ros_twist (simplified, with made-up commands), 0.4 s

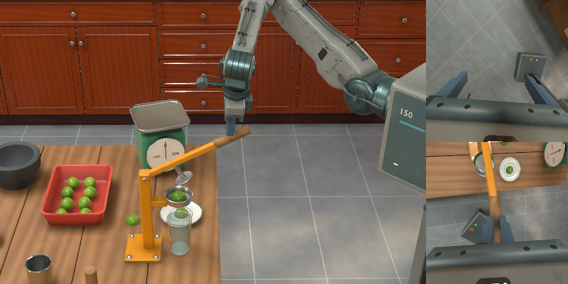R 370 -463 423, -7 -18 -98, -70 -70 18, 11. L 439 619 675, 0 0 -100, 0 -100 0, 110. Camera 1528 586 1380, -61 -58 -54, -69 72 0

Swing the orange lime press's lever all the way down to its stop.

right_twist: {linear: {x: -0.039, y: 0.041, z: -0.199}, angular: {x: 0.08, y: 0.07, z: -0.01}}
right_gripper: {position: 0.010}
left_twist: {linear: {x: 0.001, y: 0.000, z: 0.000}, angular: {x: 0.00, y: 0.00, z: 0.00}}
left_gripper: {position: 0.110}
